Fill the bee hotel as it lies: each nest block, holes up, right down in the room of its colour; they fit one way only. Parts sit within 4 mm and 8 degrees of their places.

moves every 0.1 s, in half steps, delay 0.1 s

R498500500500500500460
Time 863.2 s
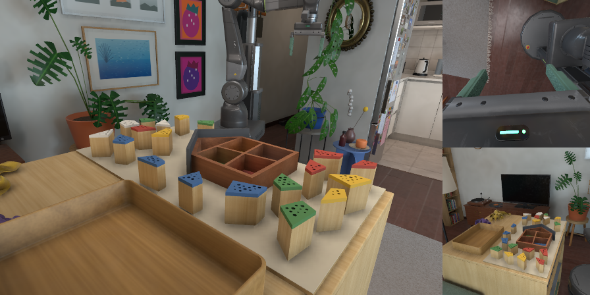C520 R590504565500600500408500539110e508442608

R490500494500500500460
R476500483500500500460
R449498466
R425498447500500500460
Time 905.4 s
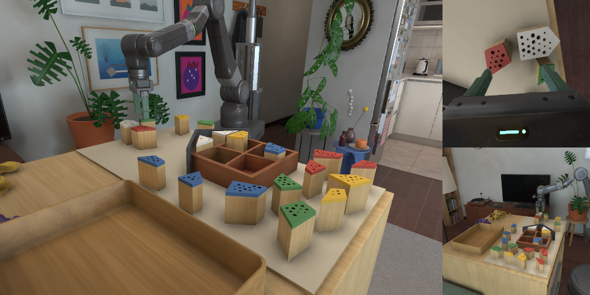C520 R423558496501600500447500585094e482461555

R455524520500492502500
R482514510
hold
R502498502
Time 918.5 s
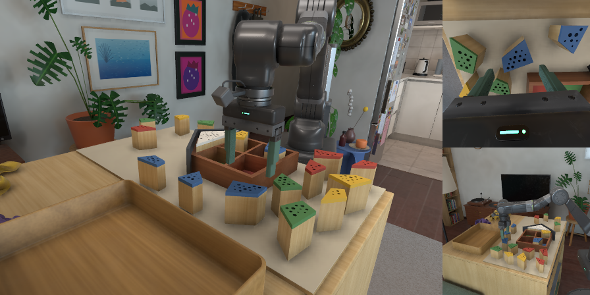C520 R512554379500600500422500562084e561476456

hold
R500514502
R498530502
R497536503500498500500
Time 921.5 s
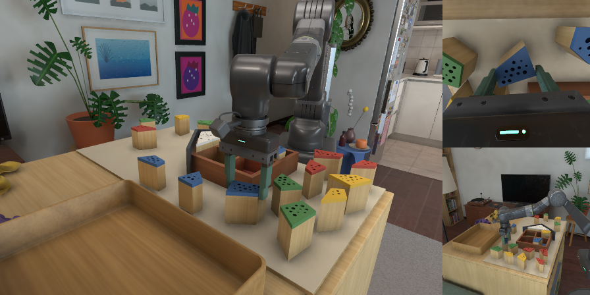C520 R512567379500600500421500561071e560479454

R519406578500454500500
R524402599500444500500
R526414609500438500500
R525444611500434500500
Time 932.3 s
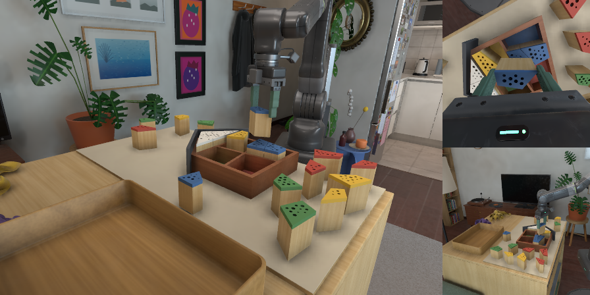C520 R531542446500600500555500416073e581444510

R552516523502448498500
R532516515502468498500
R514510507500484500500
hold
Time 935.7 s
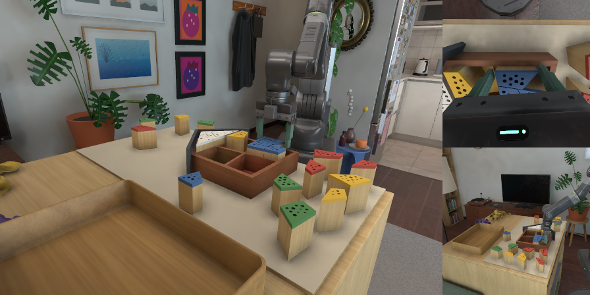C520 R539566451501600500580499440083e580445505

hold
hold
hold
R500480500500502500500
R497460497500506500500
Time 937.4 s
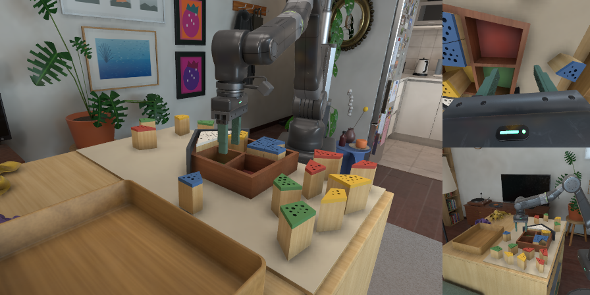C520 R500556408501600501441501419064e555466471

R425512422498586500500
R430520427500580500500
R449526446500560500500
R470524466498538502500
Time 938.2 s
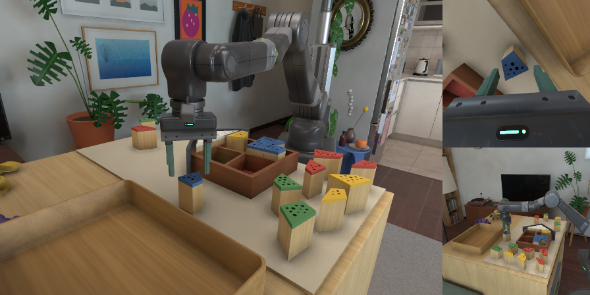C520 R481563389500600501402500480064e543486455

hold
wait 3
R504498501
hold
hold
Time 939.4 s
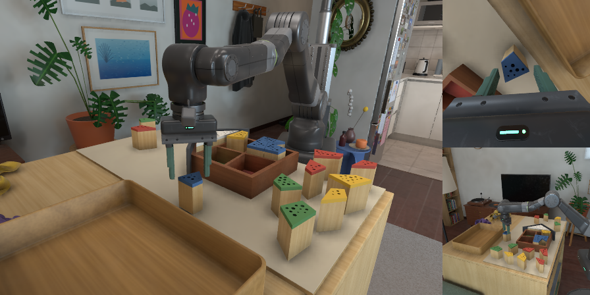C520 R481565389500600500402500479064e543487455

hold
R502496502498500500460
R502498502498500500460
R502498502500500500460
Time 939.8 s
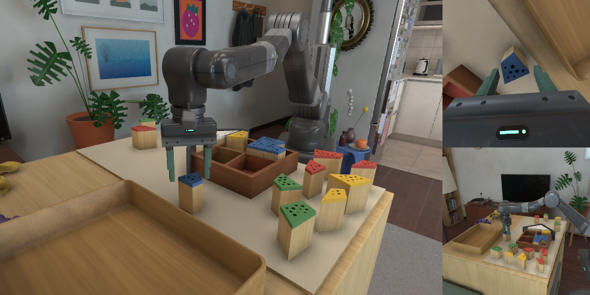C520 R481566389500600500402500479064e543486455

hold
R502498502500500500460
R500498502500500500490
R500498502500500500490
R502498502500500500490
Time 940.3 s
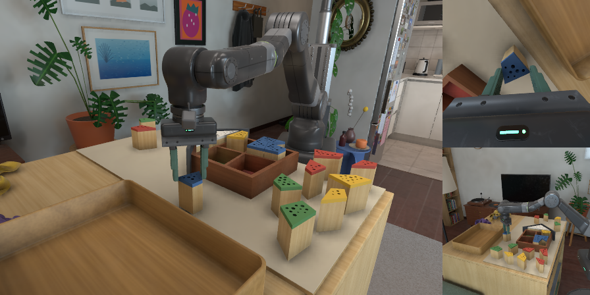C520 R481565389500600500402500479050e543486455

hold
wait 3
R520472516500486500500
R542446532500470500500
R564422549498456500500
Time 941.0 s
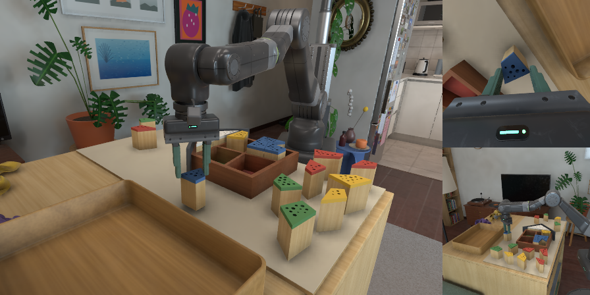C520 R484562391500600500404500472050e544484457

R579416560500446500500
R588416564500440500500
R591426568502436500500
R596448573502432500500
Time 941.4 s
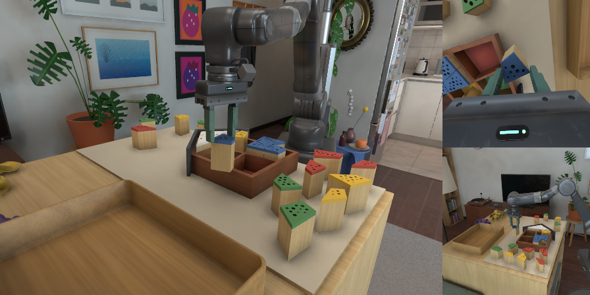C520 R503543406500600499428499431050e561461475

R601468578502428500500
R606482581502424500500
R609492582502424500500
R609504582500424498500
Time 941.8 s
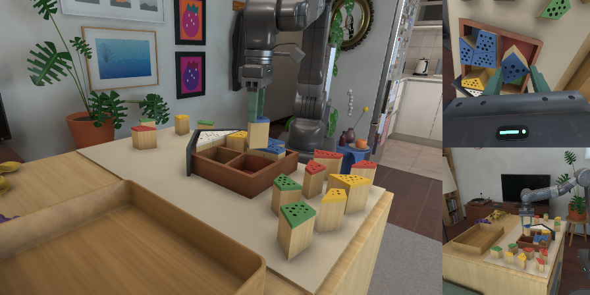C520 R523539421500600500469500405050e572451490

R604512579500426498500
R582516564502440500500
R557516545502460500500
R530510522500480498500
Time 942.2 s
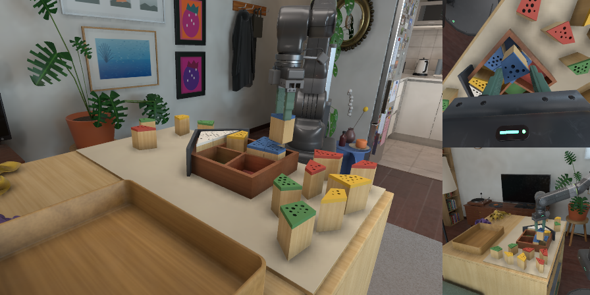C520 R542542436500600500517500402050e583444508

hold
R500500500
R500500500502500500500
hold
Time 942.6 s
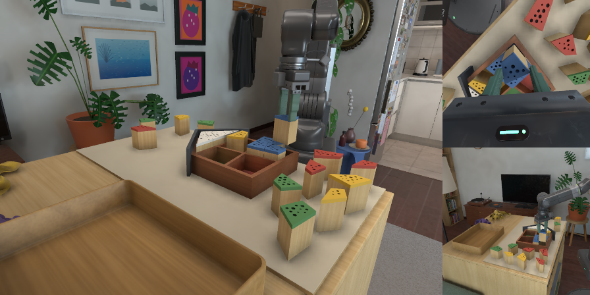C520 R544543438501600500523500403050e585443511

hold
R500504500498500500500
R500510500
R500516502
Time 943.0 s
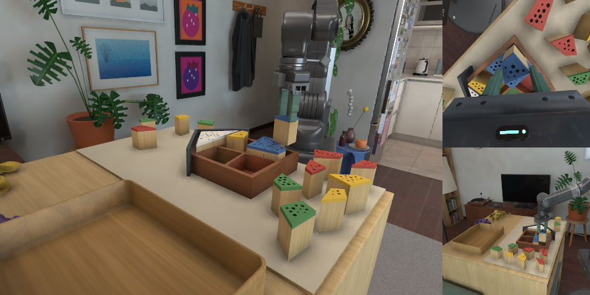C520 R544543438500600500523500403050e584443510

R500522502
R496526501
R492526502
R495526503
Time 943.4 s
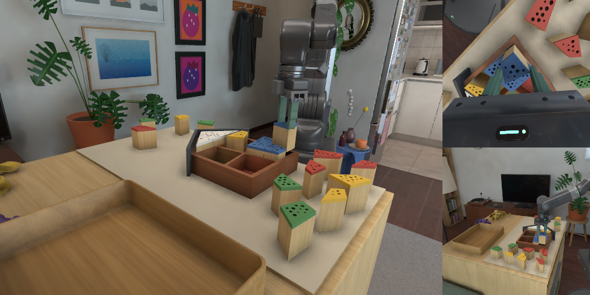C520 R544549438501600500523500403050e583444507

R498526502
R500530502
R502534500
R502536502
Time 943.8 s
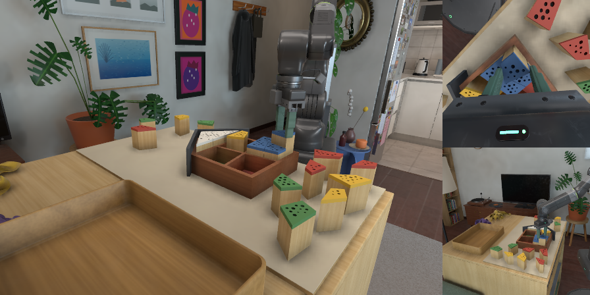C520 R543555438500600500523500403050e582445505

R502532502
R502522502
R500514502
R500506502
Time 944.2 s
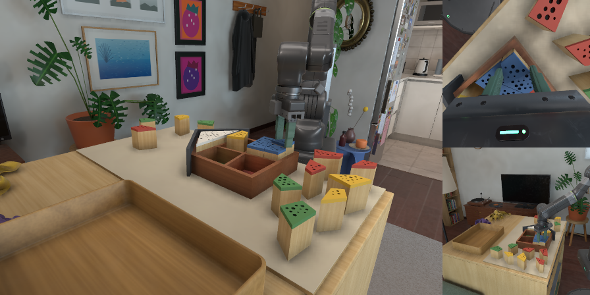C520 R544562438500600500523500403050e581446500

hold
hold
R500500502500498500510
R500500500500498500505
hold
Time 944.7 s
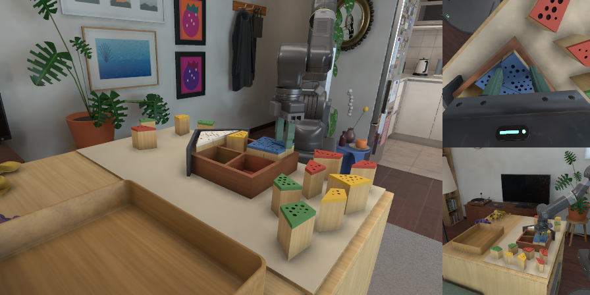C520 R544562438500600500524500403050e581446500

R500498502
hold
hold
hold
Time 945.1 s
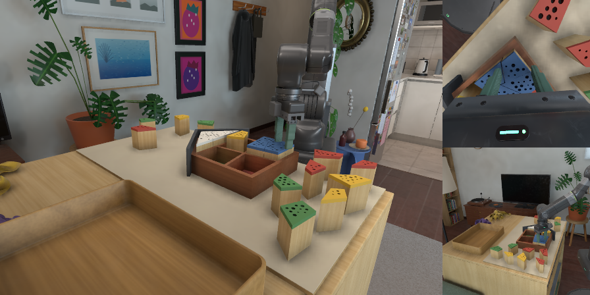C520 R544562438500600500524500403055e581446500

hold
R515488493500504500500
R531476485500506500497
R557472471500510502500
R579476460500514500500
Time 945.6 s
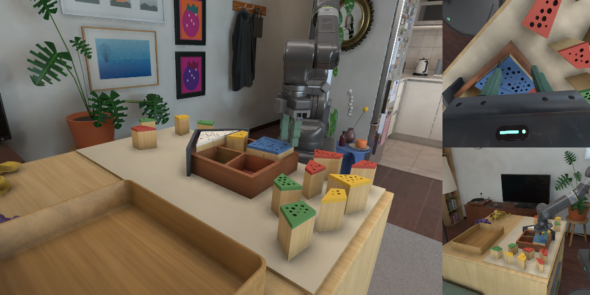C520 R548559435500600500521500402055e582446501

R591484451500516500500
R595494448500518500500
R595500450500518498500
R595502450500518498500
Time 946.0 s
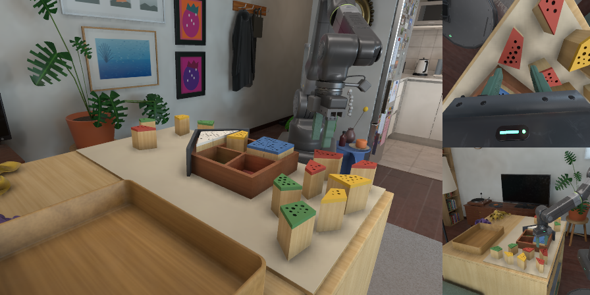C520 R571556423499600501506501400052e590446498

R593510450498518498500
R586522454500516500500
R564526465500512500500
R540526479500506498500
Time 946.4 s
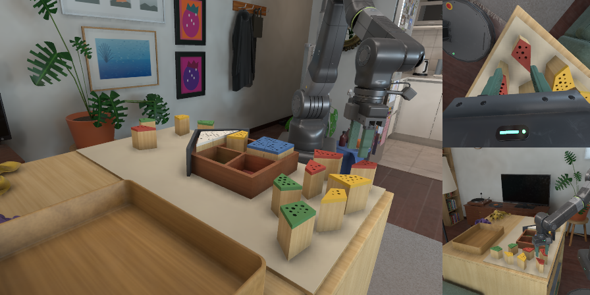C520 R587560415499600501496501400052e594448492

R517516492
R504504499498502498500
hold
R498498502500500500500
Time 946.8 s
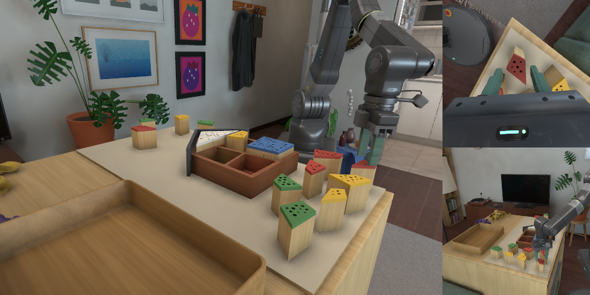C520 R591562412499600500493500400052e597450488

hold
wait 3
R498500502
R497500503
hold
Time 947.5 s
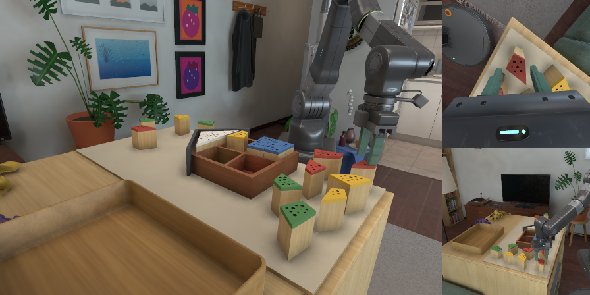C520 R591562412499600500493500400052e597450488

hold
hold
R500516502
R503532503500500498500
R503528503
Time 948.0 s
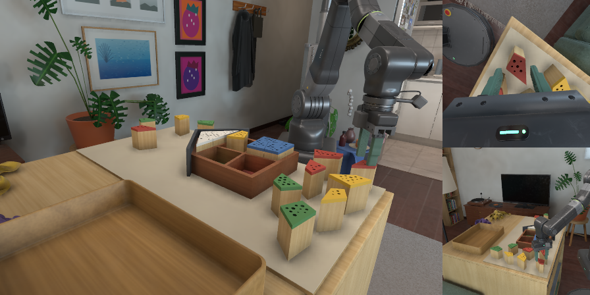C520 R591564413499600500493500400052e597450487

R500512502
R498504502
hold
hold
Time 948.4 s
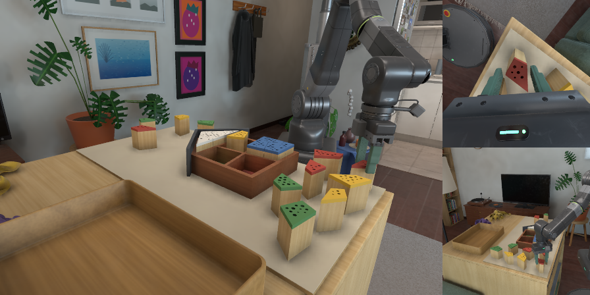C520 R591568413500600500493500400052e597451484

R500498502498498500460
R500498502498498500460
R498498502500500500460
hold
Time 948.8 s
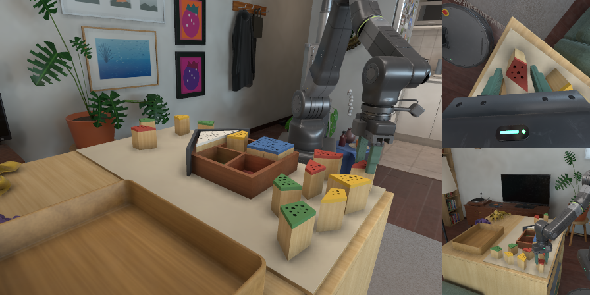C520 R591568413500600500494500400038e597451485

R498500502500500500490
R500500502500500500490
R500500502500500500490
hold
hold
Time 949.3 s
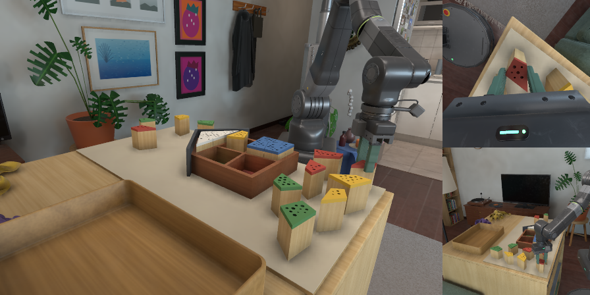C520 R591568413500600500494500400038e597451484

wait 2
R490478502500506500500
R478452501500514500500
R451424501498532500500
R424408499498550500500
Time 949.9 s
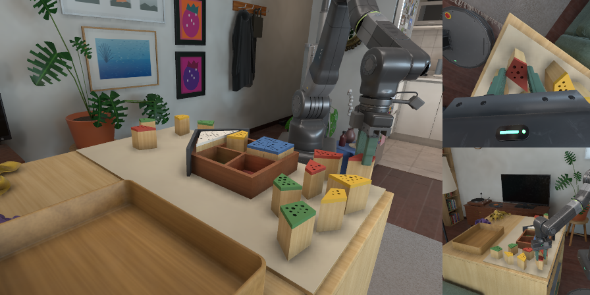C520 R588561412500600500486500401038e596450487

R403406499500560500500
R395416499502566500500
R393446497500570500500
R393476497500570502500
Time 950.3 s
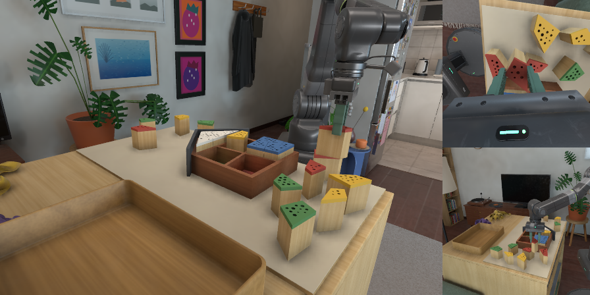C520 R564542411500600500437500422038e587447494

R393494497500570502500
R393498497500570500500
R393498499500570500500
R393500499500568502500
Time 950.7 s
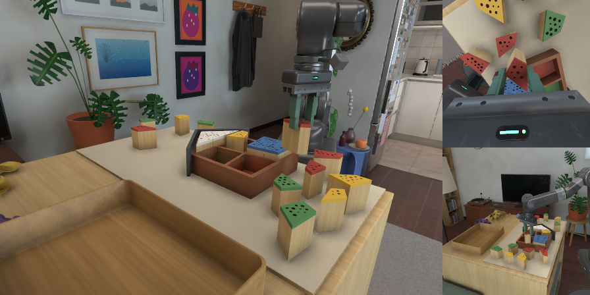C520 R543541410501600500409500459038e581449490

R397508498500566502500
R405514499498562502500
R431516501498546500500
R457514501500530500500
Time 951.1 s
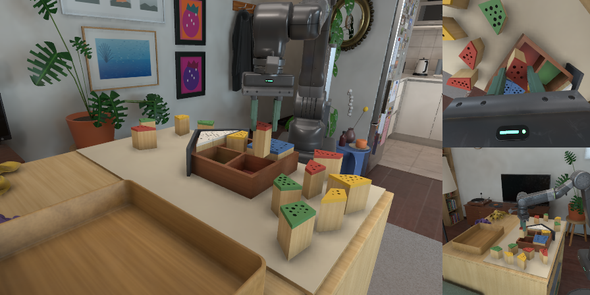C520 R522544410500600500400500506038e572454483

R480508500500514502500
hold
hold
hold
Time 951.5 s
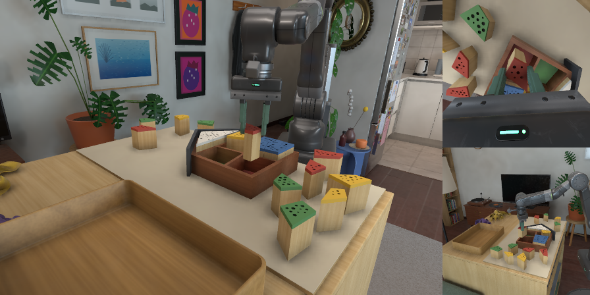C520 R518545410499600500401499515038e568455481

hold
hold
R502498502
R504498501
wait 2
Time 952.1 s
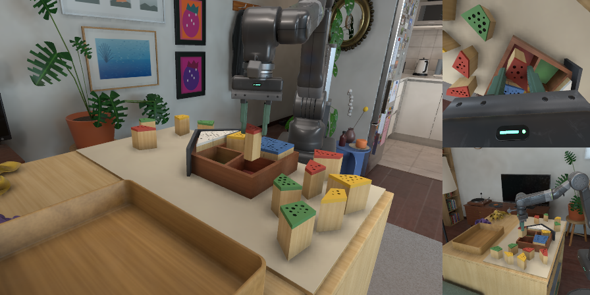C520 R518545409499600500401499515038e569455481

hold
R500518502500500498500
R500538502
R498544502
R500540502
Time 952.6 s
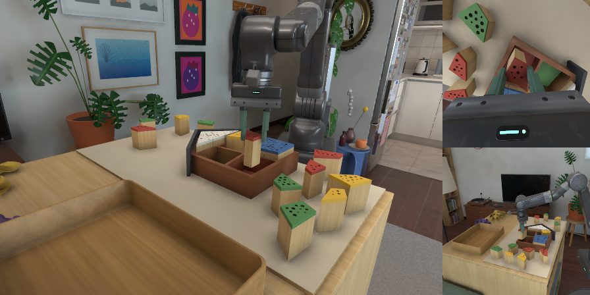C520 R518551409500600500401500515038e568456480

R502542502
R502546500
R502544498
R502538498
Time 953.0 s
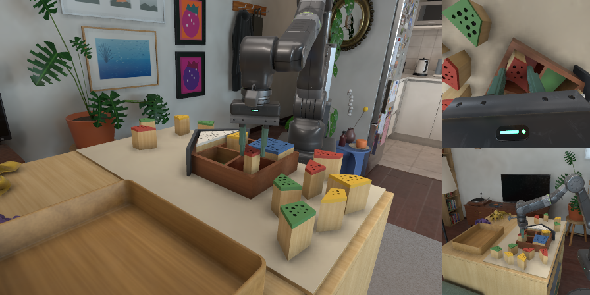C520 R518561409500600500401500515038e566459476

R502526500
R500516502
R500506502
hold
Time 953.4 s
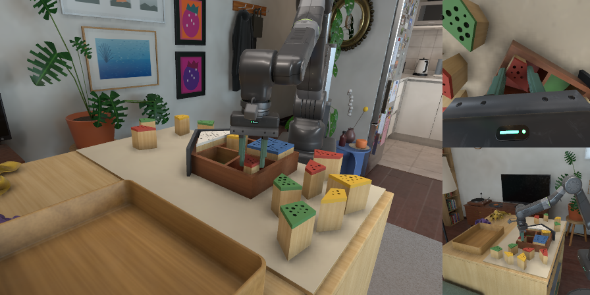C520 R518566409500600500401500515038e565460473

hold
R500500502500500500510
R500500502500500500505
hold
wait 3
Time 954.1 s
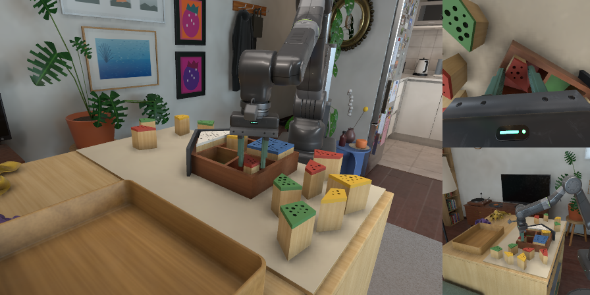C520 R518566409500600500401500515043e565461473

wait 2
R502478502
R500460502
R494452508500498500500
R482458518500492500521
R458472540500482500500
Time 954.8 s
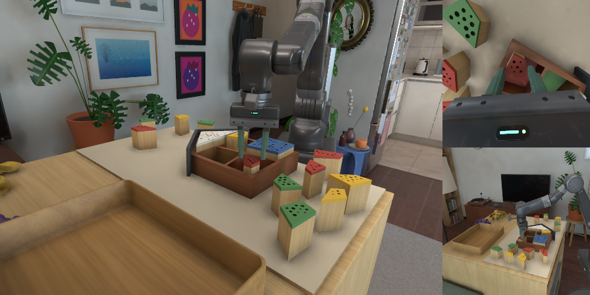C520 R517560409500600500401500514043e566459476

R434490560500474500500
R416498574500468500500
R408498582500464500500
R406498585500462500500
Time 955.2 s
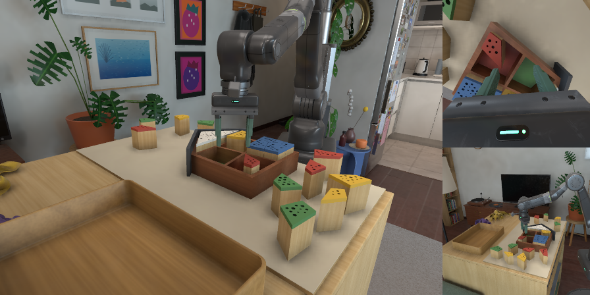C520 R504556420501600500400501496064e561457482

R406500585500462500500
R406500583500462502500
R406498583500462502500
R408498584500462502500
